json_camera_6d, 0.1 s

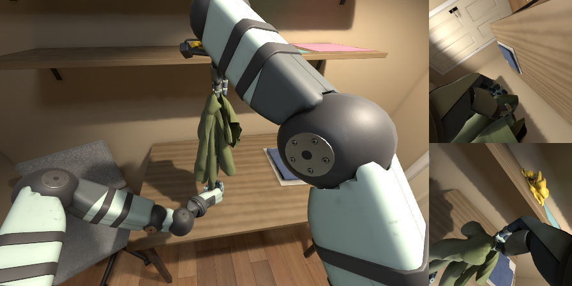R 7 -145 463, 0 79 62, -8 -62 78, 0, tips 13 29 105, 18 43 106, 4 40 106, -10 38 103. L -10 171 614, -9 -30 95, -100 5 -7, 18, tips 13 -22 105, 17 -52 106, 4 -53 105, -10 -53 102. Base. Head -5 38. Camera 1514, 0 -79 -62
{"right": {"position": [0.007, -0.145, 0.463], "rotation": [-0.997, 0.045, -0.061, -0.076, -0.616, 0.784], "gripper": 0.000, "thumb": [0.013, 0.029, 0.105], "index": [0.018, 0.043, 0.106], "middle": [0.004, 0.040, 0.106], "ring": [-0.010, 0.038, 0.103]}, "left": {"position": [-0.010, 0.171, 0.614], "rotation": [0.027, 0.953, 0.301, -0.996, 0.051, -0.073], "gripper": 0.018, "thumb": [0.013, -0.022, 0.105], "index": [0.017, -0.052, 0.106], "middle": [0.004, -0.053, 0.105], "ring": [-0.010, -0.053, 0.102]}, "base": [0.000, 0.000, 0.000], "head": [-0.085, 0.662]}

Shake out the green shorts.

{"right": {"position": [0.007, -0.145, 0.462], "rotation": [-0.997, 0.044, -0.062, -0.076, -0.615, 0.785], "gripper": 0.000, "thumb": [0.017, 0.066, 0.086], "index": [0.015, 0.022, 0.095], "middle": [0.004, 0.029, 0.099], "ring": [-0.010, 0.038, 0.102]}, "left": {"position": [-0.010, 0.168, 0.615], "rotation": [0.028, 0.953, 0.302, -0.996, 0.052, -0.073], "gripper": 0.009, "thumb": [0.013, -0.027, 0.105], "index": [0.017, -0.046, 0.106], "middle": [0.004, -0.048, 0.105], "ring": [-0.010, -0.048, 0.102]}, "base": [0.000, 0.000, 0.000], "head": [-0.085, 0.662]}
